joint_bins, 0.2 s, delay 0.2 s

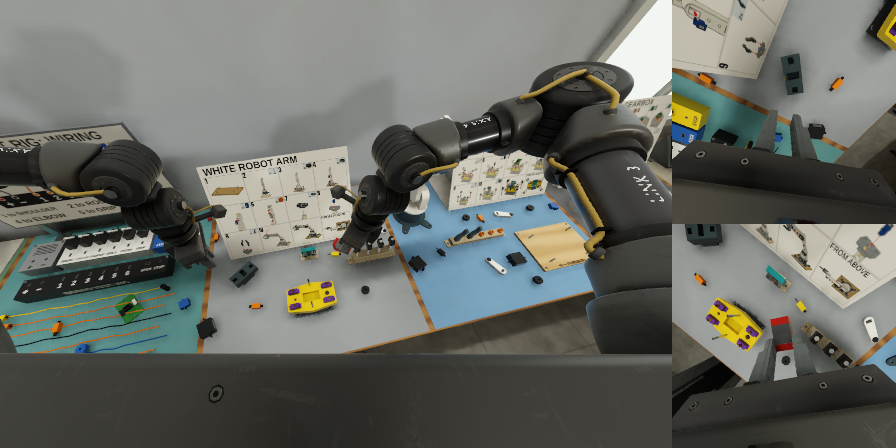R joints 95 15 -104 121 -61 -10 -49, 413 -28 967, 5 27 -96, 90 -44 -7, 23. L joints 101 52 -118 133 -71 -8 107, 378 326 946, 0 0 -100, -89 -46 0, 19. Torso joints 787. Base. Head 0 55. Camera 123 0 1472, 57 0 -82, 0 -100 0

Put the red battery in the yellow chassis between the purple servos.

123 118 132 128 134 134 94 1 128 128 128 128 128 128 128 45 128 128 128 128 128 128
